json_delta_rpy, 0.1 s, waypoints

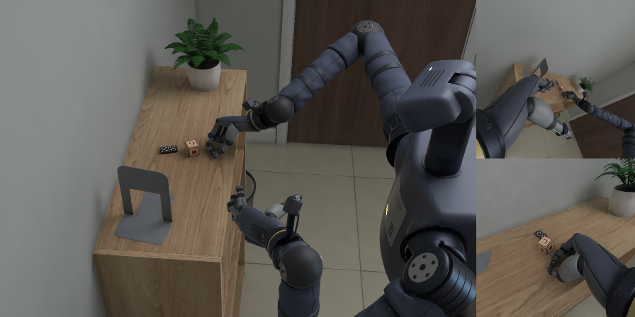R 557 -324 15, 48 48 -73, 71 -71 0, 4, tips 16 33 125, 16 60 126, 7 44 66, -10 42 59, -22 41 53. L 396 88 262, -19 -95 -23, -98 17 11, 96, tips 15 12 123, 21 -106 124, 4 -106 125, -13 -107 122, -28 -104 102. Camera 376 990 1150, 6 -75 -66, -100 -9 0

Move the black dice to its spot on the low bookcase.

{"right": {"position": {"x": -0.3, "y": 0.3, "z": -3.1}, "grip": 0.00, "thumb": {"thumb_x": 0.8, "thumb_y": 5.4, "thumb_z": -1.3}, "index": {"index_x": 0.7, "index_y": -5.7, "index_z": -1.5}, "middle": {"middle_x": 0.0, "middle_y": 0.0, "middle_z": 0.2}, "ring": {"ring_x": -0.1, "ring_y": 0.0, "ring_z": 0.2}, "little": {"little_x": 0.4, "little_y": 0.0, "little_z": 0.0}}, "left": {"position": {"x": -0.3, "y": 0.2, "z": 0.1}}}
